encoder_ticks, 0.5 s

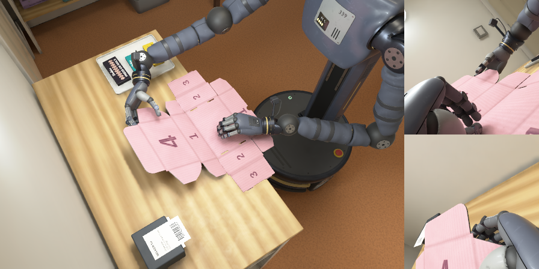R joints 52 13 -16 35 97 -59 5, 731 -105 873, -9 98 -16, 98 6 -17, 63, tips 15 8 124, 21 86 125, 4 86 125, -12 86 122, -27 88 109. L joints 0 19 -34 109 -22 -12 37, 515 16 799, 67 -39 -63, -55 31 -78, 1, tips 16 -40 123, 21 -56 126, 4 -56 125, -12 -57 122, -28 -58 109. Torso joints 634. Base. Camera 883 506 1891, -24 -41 -88, -85 52 -1
2639,2192,1866,2449,3156,1378,2109,63,15,8,124,21,86,125,4,86,125,-12,86,122,-27,88,109,2048,2263,1663,3287,1800,1907,2472,1,16,-40,123,21,-56,126,4,-56,125,-12,-57,122,-28,-58,109,634,0,0,2048

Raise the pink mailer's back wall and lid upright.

2662,2272,1827,2593,3213,1133,2170,72,15,5,124,22,91,125,4,89,125,-12,90,122,-28,91,108,2046,2261,1662,3272,1800,1909,2472,35,15,-7,127,21,-56,125,4,-56,125,-12,-58,122,-28,-58,109,633,0,0,2048
